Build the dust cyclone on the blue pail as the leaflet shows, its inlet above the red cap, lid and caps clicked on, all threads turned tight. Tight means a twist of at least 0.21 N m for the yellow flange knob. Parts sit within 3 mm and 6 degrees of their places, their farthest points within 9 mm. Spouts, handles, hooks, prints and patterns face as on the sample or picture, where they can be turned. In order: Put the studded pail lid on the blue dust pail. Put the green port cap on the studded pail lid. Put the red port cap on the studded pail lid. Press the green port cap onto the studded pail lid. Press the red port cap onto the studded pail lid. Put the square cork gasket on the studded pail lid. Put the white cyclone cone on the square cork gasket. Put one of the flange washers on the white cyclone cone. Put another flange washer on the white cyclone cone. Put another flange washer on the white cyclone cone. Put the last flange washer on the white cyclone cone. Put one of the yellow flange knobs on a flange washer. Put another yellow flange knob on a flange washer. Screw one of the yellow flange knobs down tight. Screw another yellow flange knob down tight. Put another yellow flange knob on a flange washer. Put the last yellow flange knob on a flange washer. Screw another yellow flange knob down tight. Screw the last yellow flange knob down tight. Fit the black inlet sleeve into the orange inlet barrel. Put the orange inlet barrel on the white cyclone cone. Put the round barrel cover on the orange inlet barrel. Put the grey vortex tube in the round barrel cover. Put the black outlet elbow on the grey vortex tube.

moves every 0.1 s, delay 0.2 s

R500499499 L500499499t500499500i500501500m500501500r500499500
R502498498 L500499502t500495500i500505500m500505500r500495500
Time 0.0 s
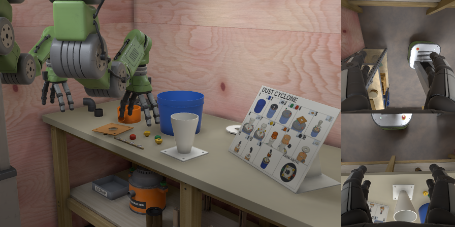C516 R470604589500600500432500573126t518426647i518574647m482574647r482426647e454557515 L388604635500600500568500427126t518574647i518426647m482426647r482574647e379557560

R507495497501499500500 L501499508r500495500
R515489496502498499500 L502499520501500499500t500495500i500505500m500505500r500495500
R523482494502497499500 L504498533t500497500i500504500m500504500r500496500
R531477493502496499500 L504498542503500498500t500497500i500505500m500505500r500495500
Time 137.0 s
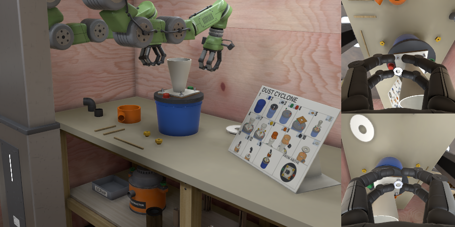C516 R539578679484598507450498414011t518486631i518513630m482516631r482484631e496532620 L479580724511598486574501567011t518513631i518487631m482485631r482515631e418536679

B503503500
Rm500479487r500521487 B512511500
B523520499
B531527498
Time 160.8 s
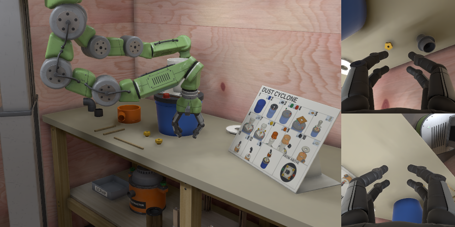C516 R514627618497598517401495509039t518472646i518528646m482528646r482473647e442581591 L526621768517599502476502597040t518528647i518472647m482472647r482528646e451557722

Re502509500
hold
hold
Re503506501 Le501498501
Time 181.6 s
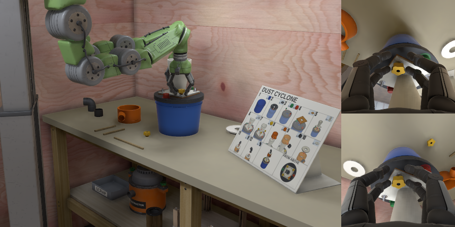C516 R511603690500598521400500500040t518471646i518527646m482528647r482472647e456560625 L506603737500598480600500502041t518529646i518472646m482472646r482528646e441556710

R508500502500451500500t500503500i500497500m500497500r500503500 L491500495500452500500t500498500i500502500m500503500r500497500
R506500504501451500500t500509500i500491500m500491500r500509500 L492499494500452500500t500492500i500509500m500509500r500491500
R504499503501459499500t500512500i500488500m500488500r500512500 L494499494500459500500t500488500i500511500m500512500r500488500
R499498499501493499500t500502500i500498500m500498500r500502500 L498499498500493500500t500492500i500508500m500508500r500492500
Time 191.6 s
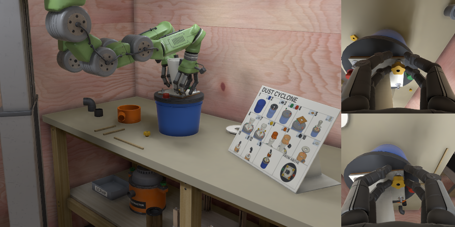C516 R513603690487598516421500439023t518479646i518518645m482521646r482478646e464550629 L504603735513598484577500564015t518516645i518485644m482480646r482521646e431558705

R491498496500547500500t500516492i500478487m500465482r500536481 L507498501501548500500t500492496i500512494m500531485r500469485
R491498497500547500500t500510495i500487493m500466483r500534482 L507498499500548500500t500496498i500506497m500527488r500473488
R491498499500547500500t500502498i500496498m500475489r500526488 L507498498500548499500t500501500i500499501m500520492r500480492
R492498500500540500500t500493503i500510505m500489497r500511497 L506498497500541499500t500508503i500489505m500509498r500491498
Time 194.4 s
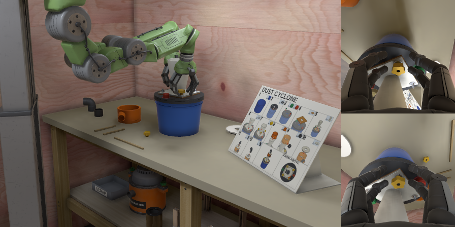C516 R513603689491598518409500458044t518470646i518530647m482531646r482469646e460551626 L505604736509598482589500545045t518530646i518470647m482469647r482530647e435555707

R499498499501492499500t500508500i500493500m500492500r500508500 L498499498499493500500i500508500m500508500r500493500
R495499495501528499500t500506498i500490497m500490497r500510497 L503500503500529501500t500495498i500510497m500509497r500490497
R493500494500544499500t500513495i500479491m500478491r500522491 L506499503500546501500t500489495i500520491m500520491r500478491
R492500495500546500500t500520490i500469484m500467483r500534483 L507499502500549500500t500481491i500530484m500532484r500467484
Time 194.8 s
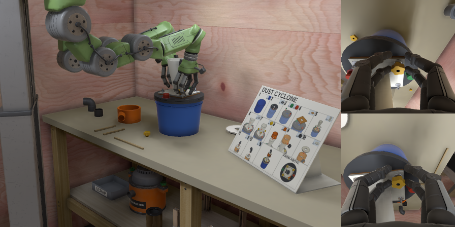C516 R513603690487598516421500439022t518481646i518519646m482522647r482478647e463550628 L504603735513598484577500564022t518519646i518481646m482478647r482522647e431556705

R491499496500547500500t500518491m500466482r500535482 L507499501500549499500t500482492i500525486m500533483r500465482
R491498497500547500500t500510495i500486492m500467484r500533484 L507498499500548499500t500489495i500514492r500466483
R491498498500546500500t500503499i500496498m500476490r500524490 L507498498501548499500t500496498i500505498m500524489r500475489
R491498499500543500500t500490503i500512505m500492498r500508498 L506498497501544499500t500509503i500488505m500508497r500492497
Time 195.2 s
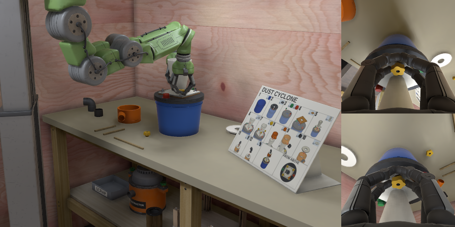C516 R510604689501598520400500505000t518491641i518502639m482520645r482480646e454553623 L507604736499598478600500496000t518509641i518499638m482480645r482521646e442553710

R494498499500527500500t500482505i500524508m500505501r500496501 L503498497500528500500t500518505i500476508m500495501r500504501
Rt500483505i500524507m500506501r500494501 Li500475507m500493501r500506501
R499499499500502501500m500506500r500494500 Li500483504m500493501r500505501
L499499499r500504500
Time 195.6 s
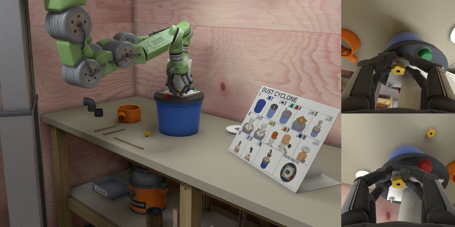C516 R509603689510598518411501545028t518476646i518520646m482524646r482477647e450553622 L509603736490598481589500454028t518524646i518480645m482477646r482524647e447552710

Rt500499500m500501500r500498500 Lm500499500r500501500
R499499499501496500500t500498499i500503500m500502500r500497500 L499499499501496499500t500503500i500497500m500497500r500503500
R502499497501480500500t500498500 L496499499501480499500m500498500e492508499
R505499495501463499500t500498500m500502500e507501501 L492499499500462500500r500502500e484510498
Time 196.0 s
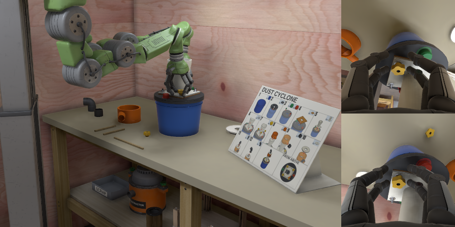C516 R509603690509598518410500544039t518472647i518527647m482528646r482473646e450553622 L509603736491598481590500457039t518527646i518473646m482472647r482528647e447552710

R506498496501455499500 L491499499500453500500
R507498498500454500500 L491498498500452500500
R507500500500454500500 L491500496500452500500
R507499502500454500500t500503500i500497500m500497500r500503500 L491500496500452500500t500498500i500502500m500503500r500497500
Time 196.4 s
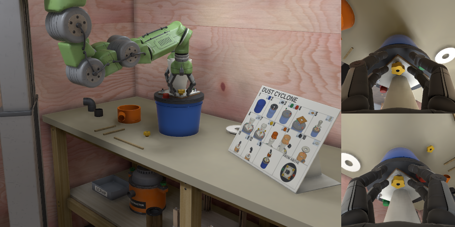C516 R511603689497598521401500483043t518471647i518529647m482529646r482471646e457552624 L506603736504598480598499519043t518530646i518471646m482471647r482529647e438556708

R506499503500453499500t500509500i500491500m500492500r500508500 L492499495499452500500t500492500i500508500m500508500r500491500
R504499503501460499500t500512500i500488500m500488500r500512500 L494499494499459500500t500489500i500512500m500512500r500488500
R500499499501493500500t500504499i500494499m500495499r500505499e508495507 L498499497500493500500t500498499i500503499m500504499r500496499e499505499
R495499495500527500500t500511496i500483494m500483494r500517494 L503499502500529500500t500490497i500515495m500516495r500484495
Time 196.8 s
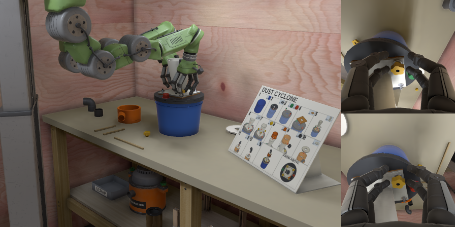C516 R514603690485598515428500430033t518476647i518525647m482525647r482475647e464549628 L504603735516598486568499573034t518525646i518475646m482475647r482525647e430558704

R492500494500544499500t500517492i500474487m500472487r500529487 L506499504500545500500t500483493i500526489m500528488r500471487
R492499494500547499500t500522490i500470484m500466483r500536482 L507499502501548500500t500475489i500534483m500537481r500463480
R491499495500547500500t500514493i500481490 L507498501501548500500t500483492i500524487
R491499497501546501500t500508496i500489495m500469486r500532485 L507498500500548500500t500491496i500513493m500535483r500466483
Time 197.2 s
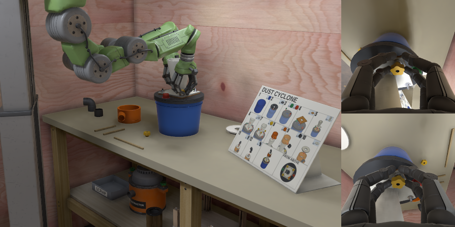C516 R512603689494598520404501471000t518492641i518503639m482520645r482479646e458551624 L506604736507598481595500532000t518508641i518497639m482479646r482520646e436558707

R491499499501546501500t500501499i500498499m500478491r500524490 L507498498501548500500t500498499i500504498m500526489r500475489
R492498500500540500500t500493503i500510505m500490498r500511497 L506498497501541500500t500507503i500490505m500512497r500489497
R497499499500508500500t500480505i500525508m500506501r500495501 L500498499500508499500t500520504i500475507m500495500r500506500
R504499497500473500500t500479505i500527507m500510501r500491501 L493498500500472499500t500521505i500473507m500491501r500510501
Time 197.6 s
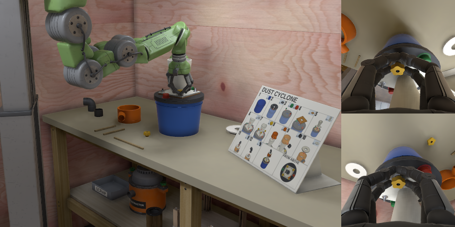C516 R509603689508598520407500536000t518490642i518504640m482521646r482479646e450552621 L509604735492598481594500465000t518510642i518496640m482479646r482520646e446554710

R507499497500456500500t500485502m500510500r500490500 L490499500500455499500m500490500r500511500
R507499499500453500500i500509500r500493500 L490499498500451500500t500506501r500507500
R507500501500454500500t500499500i500503500m500502500r500498500 L491500497500451500500t500501500i500497500m500498500r500502500
R507499502500454500500t500503500i500497500m500497500r500504500 L492500496500452500500t500497500i500503500m500504500r500497500
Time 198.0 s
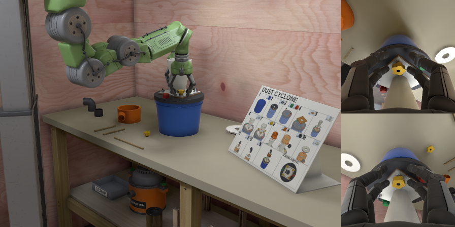C516 R511603689497598521401500483044t518470647i518530647m482530646r482470647e456551623 L506603736505598480598499519044t518530647i518471647m482470647r482530647e438556708

R506499503500453499500t500509500i500490500m500491500r500510500 L492499494499452500500t500490500i500510500m500510500r500491500
R505499503501460499500t500512500i500488500m500488500r500512500 L494499493499460500500t500488500i500512500m500512500r500488500
R500499499501493499500t500503500i500498500m500498500r500502500 L498499497500493500500t500497500i500502500m500502500r500498500
R495499495500528500500t500507498i500489497m500489497r500512497 L503499502500528500500t500492497i500512496m500512496r500488496
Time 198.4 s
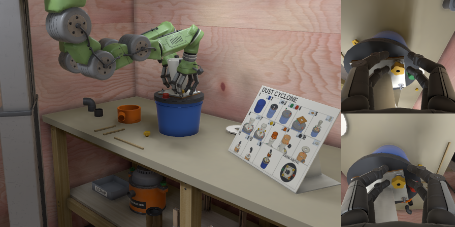C516 R514603690485598515428500430034t518475647i518525647m482526647r482475647e464548628 L504603734516598486568499573033t518524647i518475647m482475647r482526647e430558704

R492499494500543500500t500514494i500478490m500476490r500523490 L505499504500545501500t500485494i500522491m500523491r500477491
R492499495500547500500t500523489i500467483m500466483r500535482 L507499503500549500500t500477489i500532484m500534483r500466484
R491499496500547500500t500519490i500473485m500465482r500535481 L507499501501549500500t500482491i500526486m500536482r500465483
R491499498500546500500t500510495i500486492m500467484r500533483 L507498500501548500500t500490495i500514492m500534483r500468484
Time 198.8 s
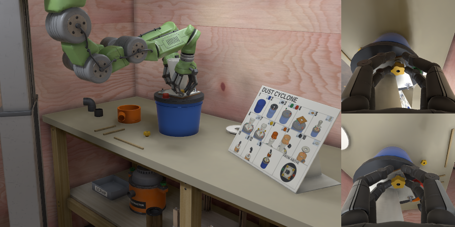C516 R512603689492598520407500462004t518488643i518508641m482521646r482480646e461550626 L505604735508598481591500541002t518511643i518493642m482479646r482521646e434557706

R491499499500546500500t500502499i500496498m500476490r500524489 L507498499501547500500t500498498i500505497m500525489r500476490
R492498500501540501500t500493503i500510505m500489497r500510497 L506498498500541499500t500507503i500491504m500511497r500489497
R498498499501508501500t500480505i500526508m500506501r500493501 L500498499500508499500t500520505i500475507m500495500r500505501
R504499497500473500500t500479505i500527508m500509501r500490501 L494498500500471499500t500521505i500473507m500490501r500509501
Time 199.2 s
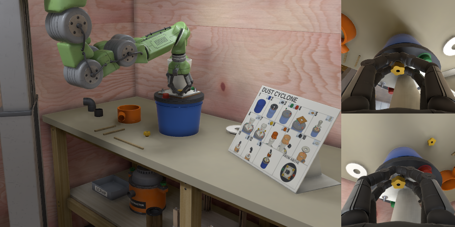C516 R509603689508598520407500536000t518490642i518504639m482521646r482480646e450552621 L509604735493598481594500465000t518510642i518496640m482480646r482521646e446554710

R507499497500456500500i500520504m500510501r500489501 L490499500500454500500m500489500r500510500
R507499499500453500500m500506500r500493500 L490500499500452500500i500491501m500493500r500507500
R507499501500454499500t500499500i500503500m500502500r500498500 L491500496500452500500m500498500r500502500
R507500502500454499500t500503500i500497500m500496500r500504500 L492499495500452500500t500497500i500503500m500504500r500497500
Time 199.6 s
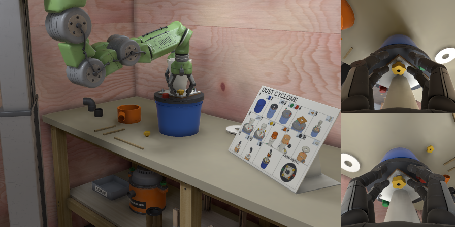C516 R511603689496598521401500483044t518470647i518529647m482530647r482470647e457551624 L506604736504598480598499519043t518530647i518471647m482470647r482530647e438556708

R506499503500453500500t500510500i500490500m500490500r500510500 L492499494499452500500t500491500i500509500m500509500r500490500
R504499503501460500500t500513500i500487500m500488500r500512500 L493499494499459500500t500488500i500512500m500512500r500488500
R500499499501493499500t500504499i500494499m500494499r500506499 L498499498500493500500t500497499i500504499m500504499r500496499
R495499495500528499500t500511496i500483494m500483494r500517494 L503499502500529500500t500490496i500515495m500515495r500485495
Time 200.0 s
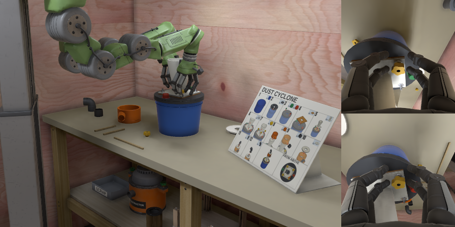C516 R514603690484598514433500426029t518478647i518523647m482523647r482477647e466547630 L503604734517598487563499577030t518522647i518477647m482477647r482524647e428558702

R492499494500544500500t500517492i500474488m500471487r500528487 L506499503500546500500t500483492i500525488m500526488r500472488
R492499495501546500500t500520491i500472486m500467484r500532484 L507499502500548500500t500476489i500533483m500534482r500464482
R491499496501546500500t500512494i500483491m500469485r500531485 L507499500501548500500t500484492i500523487m500534482r500465482
R491498498500547501500t500506497i500492496m500471487r500528487 L507498499501548500500t500491496i500513494m500532484r500467484
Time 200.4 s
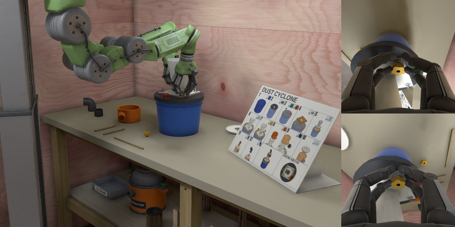C516 R512604689494598520404501471000t518492642i518503640m482521646r482480646e458551624 L506604736507598480595500532000t518508641i518497639m482480645r482521646e436556707

R491498500500547501500t500500499i500500499m500478491r500521491 L507498497501548500500t500498499i500504499m500524490r500475490
R491498501500543500500t500489503i500514505m500493498r500506498 L507498496500544500500t500510503i500488505m500507498r500492497
R494498500500527500500t500482505i500524507m500504501r500495501 L504498497500528500500t500519505i500476507m500495501r500504501
Rt500483505m500506501r500494501 Lt500518505i500476507m500493501r500506501
